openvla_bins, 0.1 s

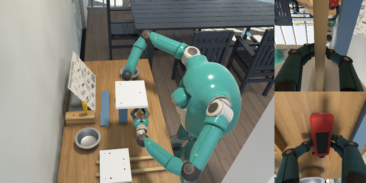R -103 32 1783, -14 60 79, -99 -1 -16, 35, tips 0 -23 143, 12 29 147, -12 29 147. L 12 105 1426, -7 -67 74, -99 0 -10, 11, tips 0 14 145, 12 -14 146, -12 -13 146. Base. Camera 1283, 4 -73 -68

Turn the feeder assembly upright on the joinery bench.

128 129 129 128 128 128 40 128 128 128 128 128 128 128 128 128 128 128 128 128 128 128 1 128 128 128 128 128 128 128 128 128 128 128 128
